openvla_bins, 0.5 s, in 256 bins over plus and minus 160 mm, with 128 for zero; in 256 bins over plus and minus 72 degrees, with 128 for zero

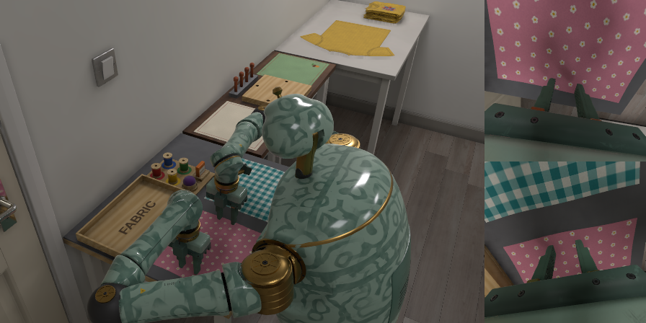R -46 166 1392, -1 80 60, 88 29 -37, 36. L -140 277 1244, -1 80 59, 89 28 -36, 36. Base. Camera 1004, 1 -80 -60

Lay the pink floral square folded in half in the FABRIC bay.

129 131 128 128 128 128 84 128 128 128 128 128 128 82 128 128 128
